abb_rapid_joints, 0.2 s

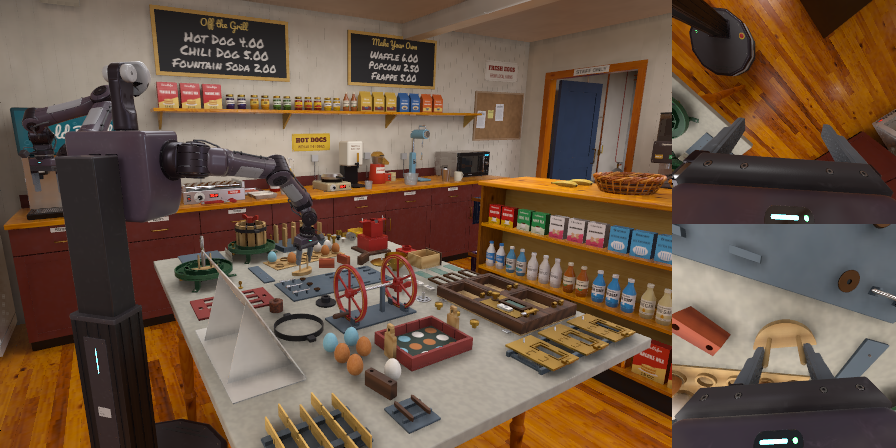R joints 81 34 -128 44 -44 31 -132, 607 -371 60, 8 17 -98, -92 40 0, 55. L joints 134 7 88 111 68 39 144, 238 569 403, 0 0 -100, 0 100 0, 110. Torso joints 856. Base. Camera -1041 -986 621, 94 26 -22, 27 -96 -1
T_ROB_R: MoveAbsJ [81.2,34.3,-127.6,44.0,-43.6,30.7,-132.3], vmax, fine, tool0;
T_ROB_R: g_MoveTo 54.8;
T_ROB_L: MoveAbsJ [133.6,6.6,87.7,110.7,68.5,38.6,144.3], vmax, fine, tool0;
T_ROB_L: g_MoveTo 110.0;
Set_torso [856.1];
Set_base [0.0,0.0,0.0];

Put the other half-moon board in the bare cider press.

T_ROB_R: MoveAbsJ [84.5,36.4,-127.4,48.1,-45.6,29.5,-132.4], vmax, fine, tool0;
T_ROB_R: g_MoveTo 44.8;
T_ROB_L: MoveAbsJ [133.7,6.6,87.6,110.7,68.5,38.6,144.2], vmax, fine, tool0;
Set_base [-0.1,0.0,0.0];
